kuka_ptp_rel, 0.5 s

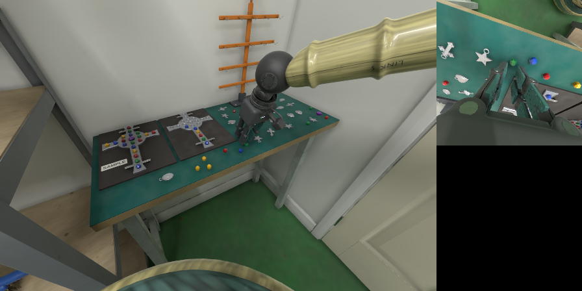R joints 135 14 69 115 118 51 -150, 556 199 39, 17 29 -94, -87 50 0, 20. Torso joints 260. Camera 123 44 368, 66 39 -64, 51 -86 0

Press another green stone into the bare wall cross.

PTP_REL {A1 -0.41, A2 -0.36, A3 -0.43, A4 0.19, A5 -0.78, A6 -0.64, A7 0.53}
